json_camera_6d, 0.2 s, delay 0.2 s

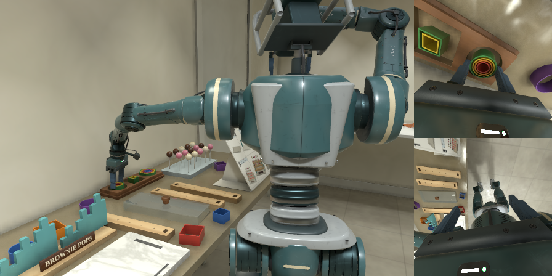R 286 -216 1088, 2 98 21, 99 2 -17, 110. L -397 200 1378, -9 97 24, -24 21 -95, 56. Base. Camera 527, -2 -98 -21
{"right": {"position": [0.286, -0.216, 1.088], "rotation": [0.170, -0.213, 0.962, 0.985, 0.022, -0.169], "gripper": 0.110}, "left": {"position": [-0.397, 0.200, 1.378], "rotation": [0.967, 0.140, -0.214, -0.240, 0.212, -0.947], "gripper": 0.056}, "base": [0.000, 0.000, 0.000]}

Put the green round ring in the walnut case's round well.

{"right": {"position": [0.286, -0.216, 1.088], "rotation": [0.170, -0.213, 0.962, 0.985, 0.022, -0.169], "gripper": 0.110}, "left": {"position": [-0.397, 0.201, 1.378], "rotation": [0.967, 0.142, -0.213, -0.240, 0.211, -0.948], "gripper": 0.071}, "base": [0.000, 0.000, 0.000]}
